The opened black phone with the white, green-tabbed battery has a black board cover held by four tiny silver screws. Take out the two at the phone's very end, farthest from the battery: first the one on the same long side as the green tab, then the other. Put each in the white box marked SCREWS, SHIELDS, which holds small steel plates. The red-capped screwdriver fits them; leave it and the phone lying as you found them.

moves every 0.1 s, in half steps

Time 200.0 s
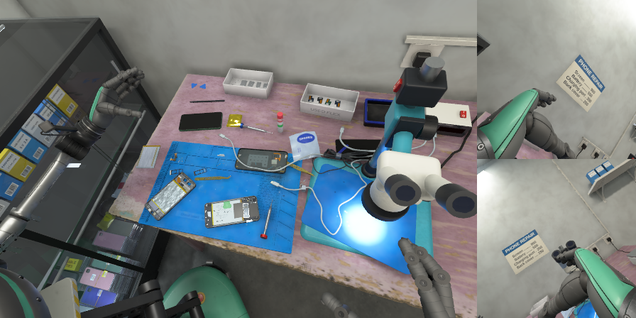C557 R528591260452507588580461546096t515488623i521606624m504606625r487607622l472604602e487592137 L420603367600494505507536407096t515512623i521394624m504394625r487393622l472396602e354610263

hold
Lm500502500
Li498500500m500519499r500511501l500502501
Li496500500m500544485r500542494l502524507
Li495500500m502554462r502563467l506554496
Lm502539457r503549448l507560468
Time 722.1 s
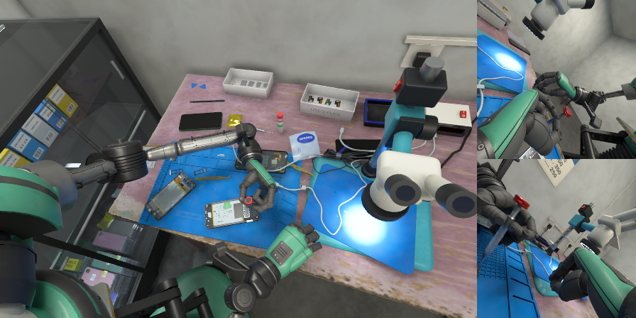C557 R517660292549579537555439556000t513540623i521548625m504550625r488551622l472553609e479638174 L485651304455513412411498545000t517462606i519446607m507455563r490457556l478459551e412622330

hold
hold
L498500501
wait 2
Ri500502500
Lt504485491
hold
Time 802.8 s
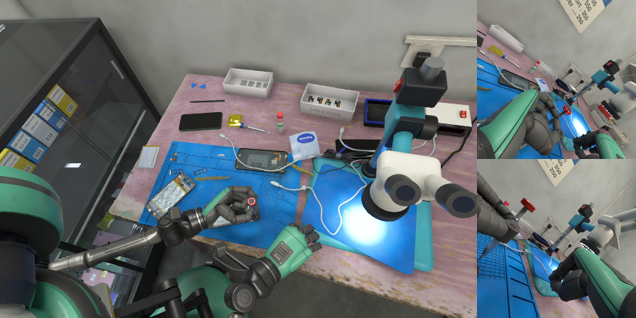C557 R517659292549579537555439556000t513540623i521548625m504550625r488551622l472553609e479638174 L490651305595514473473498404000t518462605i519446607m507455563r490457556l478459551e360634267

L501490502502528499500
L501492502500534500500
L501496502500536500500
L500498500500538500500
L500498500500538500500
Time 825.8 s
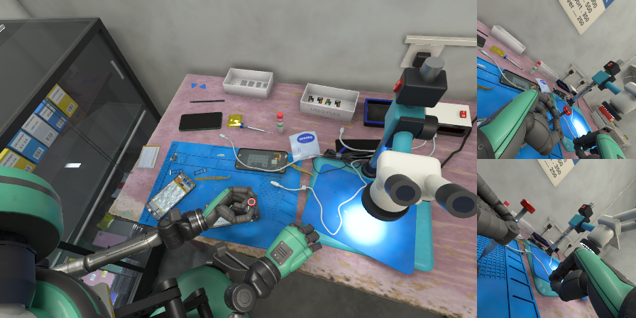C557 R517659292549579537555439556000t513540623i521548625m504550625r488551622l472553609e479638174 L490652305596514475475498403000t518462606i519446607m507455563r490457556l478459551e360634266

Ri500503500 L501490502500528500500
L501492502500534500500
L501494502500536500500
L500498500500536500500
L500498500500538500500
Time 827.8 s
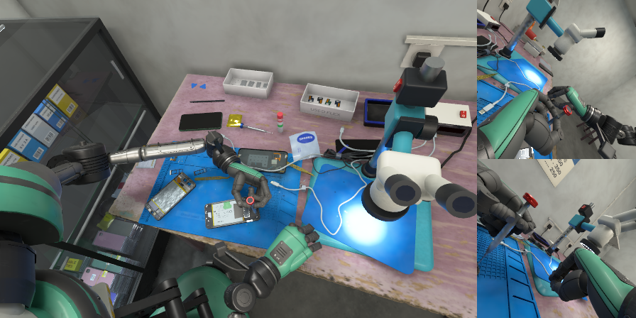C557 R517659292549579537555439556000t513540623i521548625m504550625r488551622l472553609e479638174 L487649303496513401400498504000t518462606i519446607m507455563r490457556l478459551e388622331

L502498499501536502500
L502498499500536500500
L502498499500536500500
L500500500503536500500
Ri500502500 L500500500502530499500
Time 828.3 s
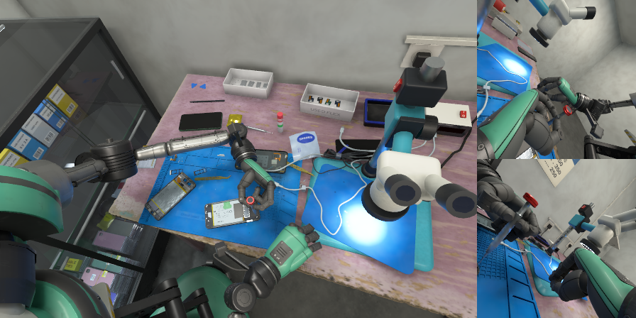C557 R517659292549579537555439556000t513540623i521548625m504550625r488551622l472553609e479638174 L486649304463514408407498537000t518462606i519446607m507455563r490457556l478459551e406622331

L502502499500520500500
L499506498
L499508498
L500508500
Ri501503500
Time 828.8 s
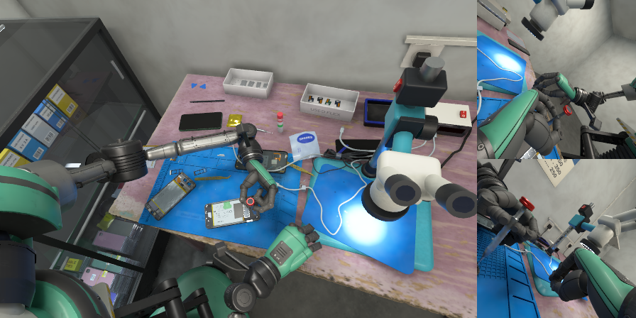C557 R517659292549579537555439556000t513540623i521548625m504550625r488551622l472553609e479638174 L486651304455514412411498545000t518462606i519446607m507455563r490457556l478459551e412621330

Ri501503500 L500500500
hold
Ri500503500
Ri500503500
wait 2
L500500500
L500502500
L502504499500502500500
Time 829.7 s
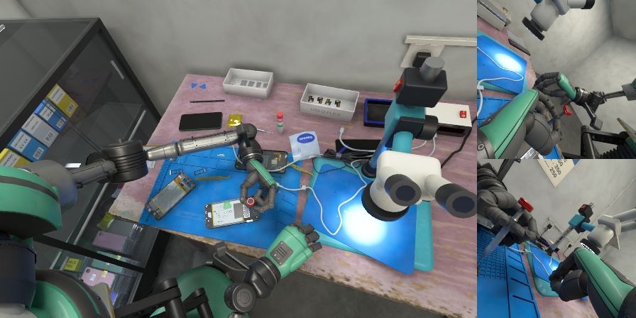C557 R517659292549579537555439556000t513540623i521548625m504550625r488551622l472553609e479638174 L486651304455514412411498545000t518462606i519446607m507455563r490457556l478459551e412622330

L502504499
Ri500502500 L500504500
hold
L500502500
L500504500
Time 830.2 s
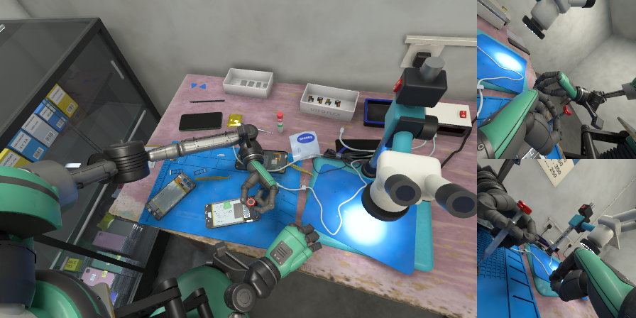C557 R517659292549579537555439556000t513540623i521548625m504550625r488551622l472553609e479638174 L486652304455514412411498546000t518462606i519446607m507455563r490457556l478459551e413622329

L502504499
Ri501503500 L500506497
Ri501503500
hold
Ri500503500 L500504500
Ri500503500
L500504500500498500500
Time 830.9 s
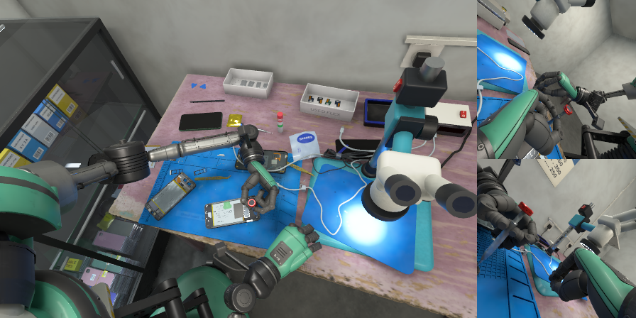C557 R517659292549579537555439556000t513540623i521548625m504550625r488551622l472553609e479638174 L486652303455514412411498546000t518462606i519446607m507455563r490457556l478459551e414622329

L500504500500492500500e483500507
L498504501500484503500
L498504501500478503500
L498504501500472500500
L497504500500470500500
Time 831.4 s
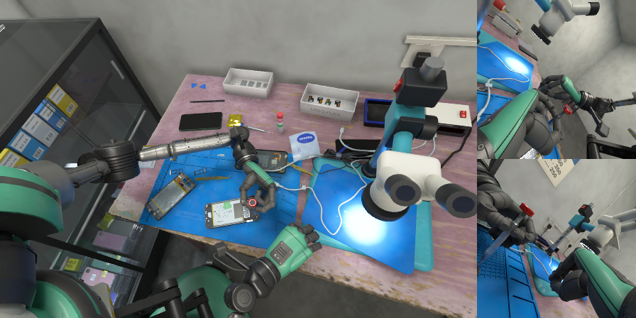C557 R517659292549579537555439556000t513540623i521548625m504550625r488551622l472553609e479638174 L487652303469514406405498531000t518462606i519446607m507455563r490457556l478459551e404622331

L497504500500470500500
Ri500502500 L498504501498470501500
L498504501498468501500
L498504501500468500500
L497504500499470498500
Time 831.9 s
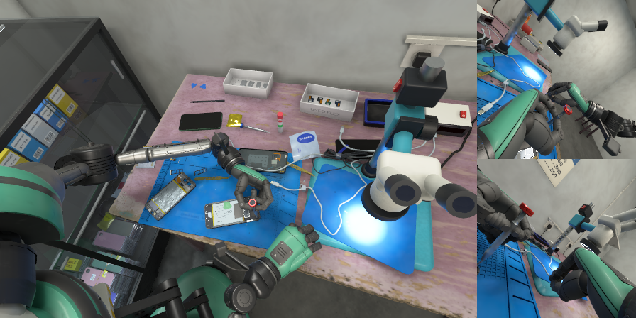C557 R517659292549579537555439556000t513540623i521548625m504550625r488551622l472553609e479638174 L488652303496514401400498503000t518462606i519446607m507455563r490457556l478459551e389623330

L497504500497470500500e449494494
Ri501503500 L498504501498470501500
Ri501503500 L498504501500470500500
L497504500500470500500
Ri500503500 L497504500500468500500
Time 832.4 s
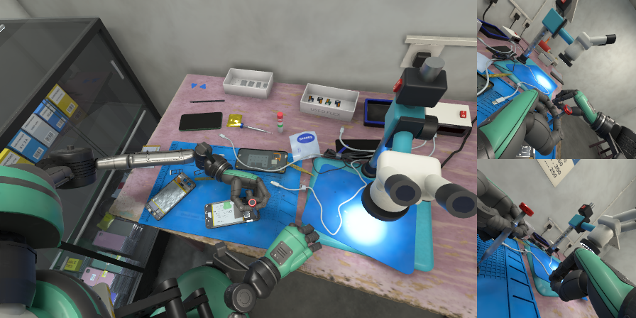C557 R517659292549579537555439556000t513540623i521548625m504550625r488551622l472553609e479638174 L488653303523514404403498476000t518462606i519446607m507455563r490457556l478459551e376622328

Ri500503500 L499504498499468498500
L499504498497470500500
L499504498498470501500
L500504500500470500500
L498504501500470500500e468518451
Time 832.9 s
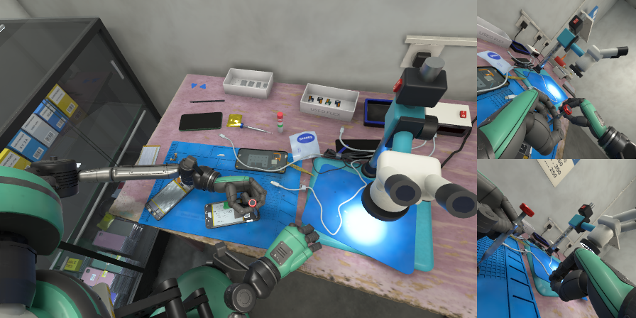C557 R517659292549579537555439556000t513540623i521548625m504550625r488551622l472553609e479638174 L489653304549514414413498450000t518462606i519446607m507455563r490457556l478459551e366623321

L497504500499470498500
L499504498499468498500
L500504500500468500500
Ri500502500 L498504501498470501500
L498504501497470500500
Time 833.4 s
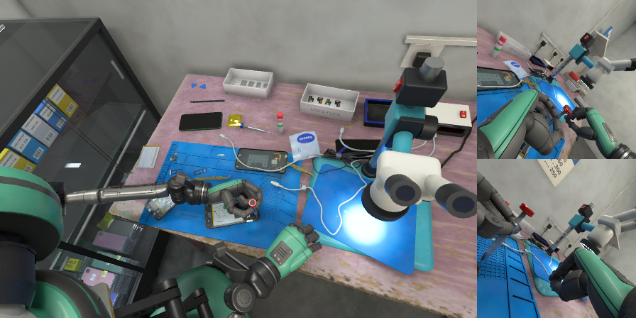C557 R517659292549579537555439556000t513540623i521548625m504550625r488551622l472553609e479638174 L490653304571514431430498428000t518462606i519446607m507455563r490457556l478459551e359627307

L500504500500468500500
L499504498500468500500t500485491
L497504500500470500500
Ri501503500 L498504501499470498500
Ri501503500 L500504500499470498500
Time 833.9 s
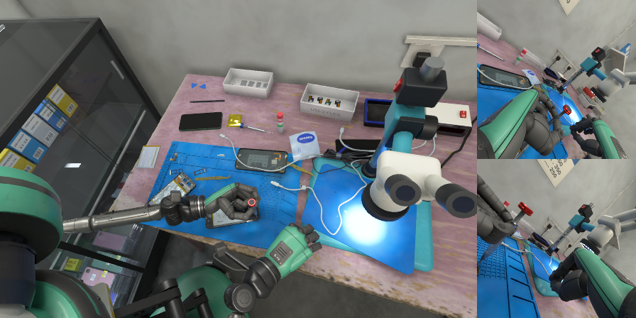C557 R517659292549579537555439556000t513540623i521548625m504550625r488551622l472553609e479638174 L490653305586514451451499413000t518462606i519446607m507455563r490457556l478459551e357632288

L498504501500468500500
Ri500503500 L498504501500470500500
Ri500503500 L498504501498474501500
L500504500498480501500
L500506500500488500500
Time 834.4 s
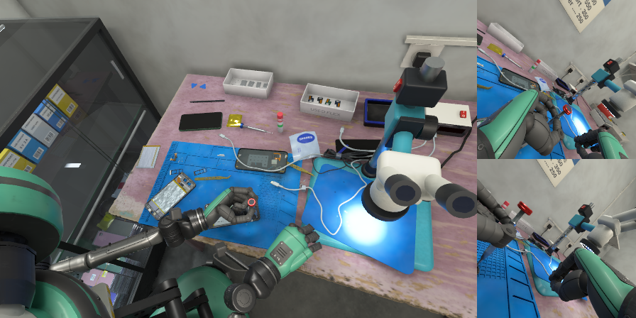C557 R517659292549579537555439556000t513540623i521548625m504550625r488551622l472553609e479638174 L490653305596514475475498403000t518462606i519446607m507455563r490457556l478459551e362634264

hold
hold
hold
L500502503
L498498501
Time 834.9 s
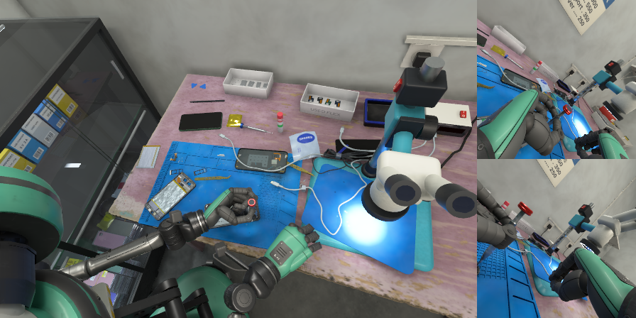C557 R517659292549579537555439556000t513540623i521548625m504550625r488551622l472553609e479638174 L490653306596514477477499403000t518462606i519446607m507455563r490457556l478459551e363634261

Ri500502500 L500494500
L500490500
L501488502500508500500
L500488500500518500500
L500490503500528500500
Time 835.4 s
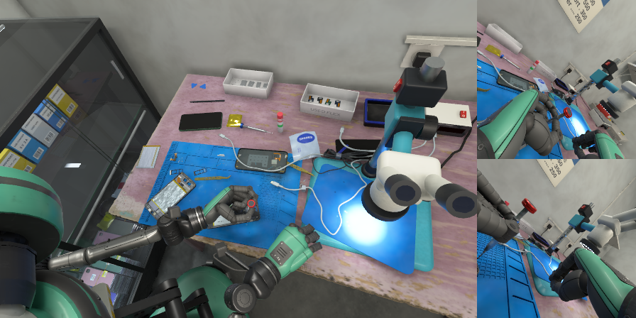C557 R517659292549579537555439556000t513540623i521548625m504550625r488551622l472553609e479638174 L490651305595514471471498404000t516462605i519446607m507455563r490457556l478459551e359634272

Ri501503500 L500492503500534500500
Ri501503500 L500496500500536500500
L502498499500538500500
Ri500503500 L502498499500538500500
Ri500503500 L500500500501536502500t504485492e510470588
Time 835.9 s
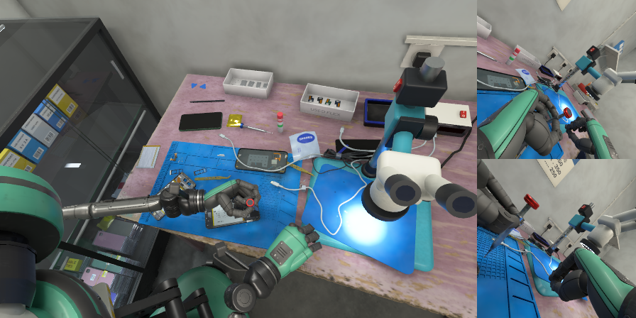C557 R517659292549579537555439556000t513540623i521548625m504550625r488551622l472553609e479638174 L490650305580513441441498419000t516462605i519446607m507455563r490457556l478459551e356628302

L500500503501536502500
L500500503500538500500
L501500502500538500500
L500500500501536502500e531490541
L500500500501536502500
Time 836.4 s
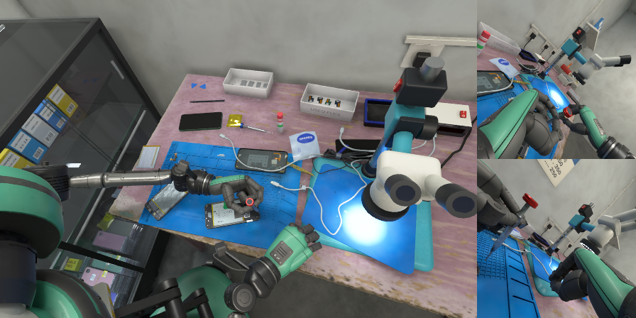C557 R517659292549579537555439556000t513540623i521548625m504550625r488551622l472553609e479638174 L489650304555514418417498444000t516462606i519446607m507455563r490457556l478459551e362622318

L500500500501536502500
L501500502500536500500
Ri500502500 L501498502500536500500
L501498502501538502500
L501500502501538502500
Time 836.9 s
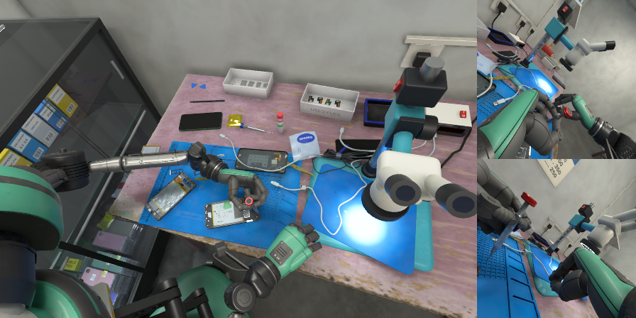C557 R517659292549579537555439556000t513540623i521548625m504550625r488551622l472553609e479638174 L488649304524514404403498476000t516462606i519446607m507455563r490457556l478459551e375622327

L500500500501536502500
L502498499500536500500
Ri501503500 L502498499500536500500
Ri501503500 L502500499501536502500
L500500500501536502500
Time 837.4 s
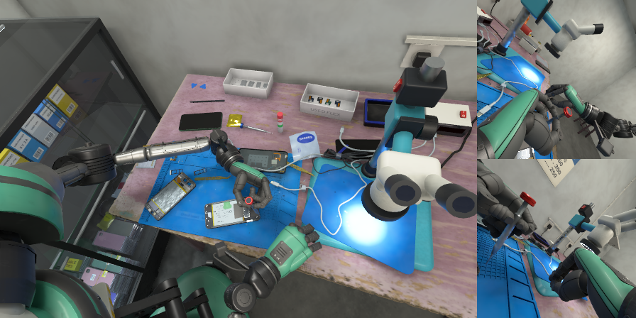C557 R517659292549579537555439556000t513540623i521548625m504550625r488551622l472553609e479638174 L487649303490513401401498510000t517462606i519446607m507455563r490457556l478459551e391623330

Ri500503500 L502498499500538500500
Ri500503500 L502498499500538500500
L502498499503536500500
L500502500503528500500
L499504498500518500500
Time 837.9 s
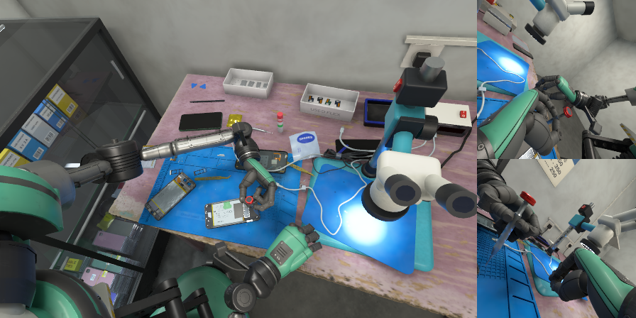C557 R517660292549579537556439556000t513540623i521548625m504550625r488551622l472553609e479638174 L486649304459514410409498542000t517462606i519446607m507455563r490457556l478459551e409622330

L499506498500510500500
L499508498
L500506500
Lt504485491
Ri500502500
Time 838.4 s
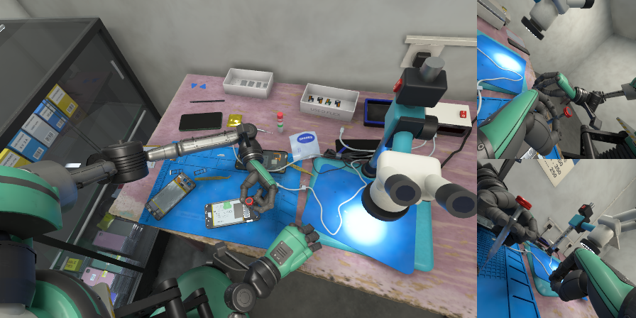C557 R517659292549579537555439556000t513540623i521548625m504550625r488551622l472553609e479638174 L486651303455514412411498546000t517462606i519446607m507455563r490457556l478459551e412622329

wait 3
Ri501503500
Ri501503500 L500500500
hold
Ri500503500
hold
hold
L498500501
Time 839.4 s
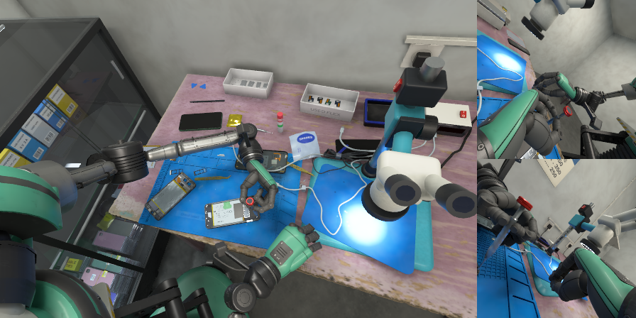C557 R517660292549579537555439556000t513540623i521548625m504550625r488551622l472553609e479638174 L486651303455514412411498545000t517462606i519446607m507455563r490457556l478459551e412622329

L497500502
Ri500502500 L497502502
L497502502
hold
hold
Ri501503500
Ri501503500
hold
Ri500503500
Ri500503500
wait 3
L498500501
hold
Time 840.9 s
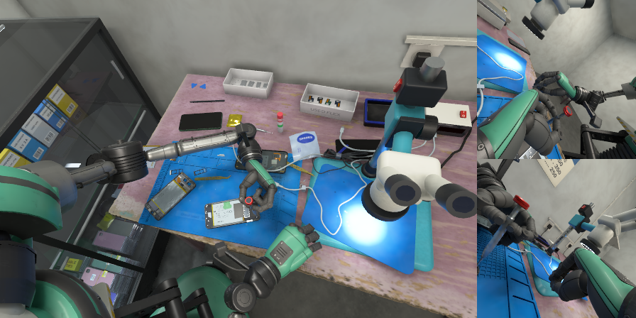C557 R517659292549579537555439556000t513540623i521548625m504550625r488551622l472553609e479638174 L485652304455514412411498545000t517462606i519446607m507455563r490457556l478459551e412622329

L498500501
L498504501
L500506500
Ri500502500 L500506497
L500506497
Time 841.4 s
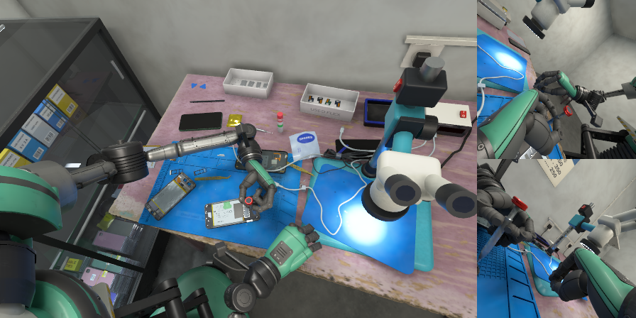C557 R517659292549579537555439556000t513540623i521548625m504550625r488551622l472553609e479638174 L485652304455514412411498545000t518462606i519446607m507455563r490457556l478459551e412622329

L503504498
L505504497
L507504495
Ri501503500 L505504497
Ri501503500
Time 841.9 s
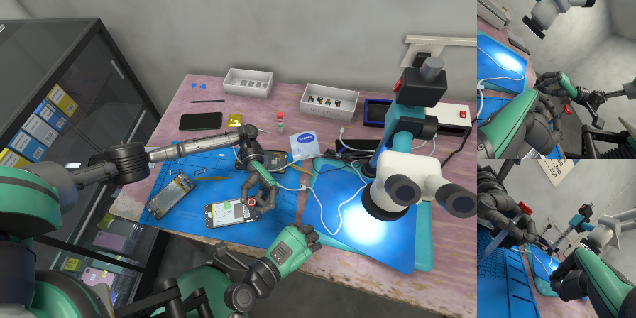C557 R517660292549579537555439556000t513540623i521548625m504550625r488551622l472553609e479638174 L486652304455514412411498545000t519462606i519446607m507455563r490457556l478459551e413622329

L500504497
Ri500503500
Ri500503500
hold
L497504500498492501500
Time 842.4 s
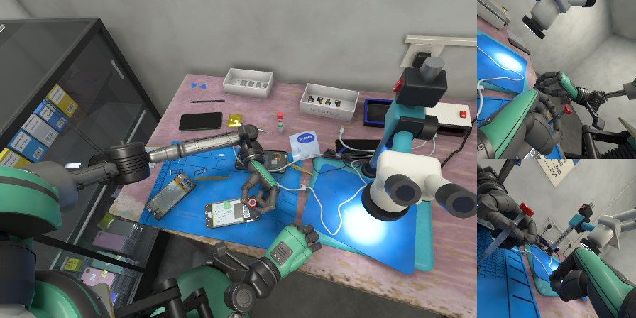C557 R517659292549579537555439556000t513540623i521548625m504550625r488551622l472553609e479638174 L486652303455514412411498545000t519462606i519446607m507455563r490457556l478459551e413622329

L498504501498484501500e467502509
L498504501500478500500
L498504501500472500500
L498504501500470500500
L497504500498470501500
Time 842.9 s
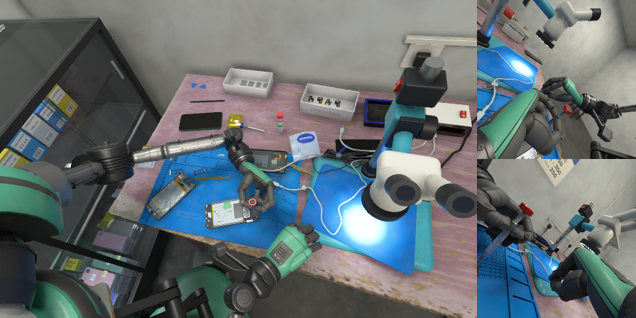C557 R517659292549579537555439556000t513540623i521548625m504550625r488551622l472553609e479638174 L487652303477514404403499523000t519462605i519446607m507455563r490457556l478459551e401623330

L499504498498470501500
L497504500500468500500
Ri500502500 L498504501500468500500
L497504500498470501500
L497504500498470501500
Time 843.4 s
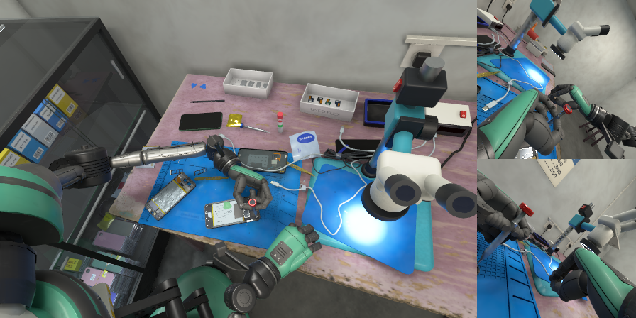C557 R517659292549579537555439556000t513540623i521548625m504550625r488551622l472553609e479638174 L488653303504514401400498495000t519462605i519446607m507455563r490457556l478459551e386624329

L499504498500470500500
L500504500500470500500e452494487
Ri501503500 L497504500497468500500
Ri501503500 L497504500497468500500
L499504498500470500500
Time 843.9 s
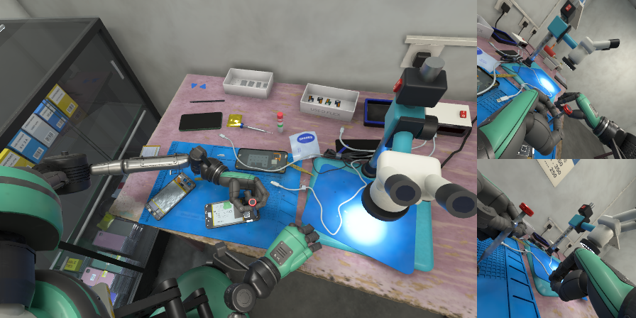C557 R517659292549579537555439556000t513540623i521548625m504550625r488551622l472553609e479638174 L489653304532514406405498468000t519462605i519446607m507455563r490457556l478459551e373623325

Ri500503500 L499504498500470500500
Ri500503500 L499504498500470500500
L499502498497470500500
L499502498497470500500
L498504501500468500500
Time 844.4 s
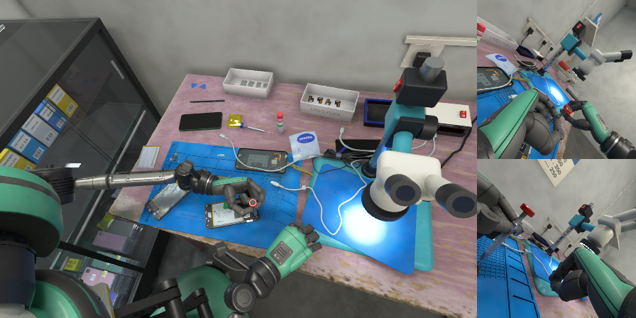C557 R517659292549579537555439556000t513540623i521548625m504550625r488551622l472553609e479638174 L489653304556514418418498443000t519462605i519446607m507455563r490457556l478459551e364624317

L498504501500468500500
L499502498499470498500
L499502498499470498500
L499502498498470501500
L499504498500470500500
